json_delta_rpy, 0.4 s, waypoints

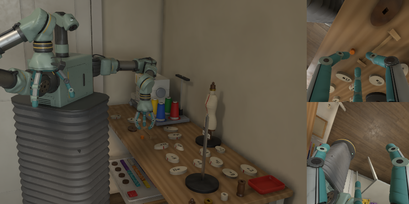R 279 -419 397, 0 0 -100, -71 -71 0, 142, tips 0 -82 147, 71 41 147, -71 41 147. L 350 246 67, 1 -5 -100, -43 90 -5, 46, tips 0 31 147, 27 -16 147, -27 -16 147. Base. Camera 979 -1225 696, -35 89 -29, 93 37 3

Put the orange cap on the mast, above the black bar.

{"right": {"position": {"x": -0.5, "y": -0.1, "z": 0.0}, "thumb": {"thumb_x": 0.0, "thumb_y": 0.1, "thumb_z": 0.0}, "index": {"index_x": -0.1, "index_y": 0.0, "index_z": 0.0}, "middle": {"middle_x": 0.1, "middle_y": 0.0, "middle_z": 0.0}}, "left": {"position": {"x": 0.0, "y": -21.8, "z": -14.1}, "rotation": {"roll": -0.5, "pitch": -0.7, "yaw": -5.4}, "index": {"index_x": -0.1, "index_y": -0.4, "index_z": 0.2}, "middle": {"middle_x": 0.0, "middle_y": 0.1, "middle_z": 0.1}}, "base": {"forward": 0.0, "left": -0.1, "turn_left": 0.0}}
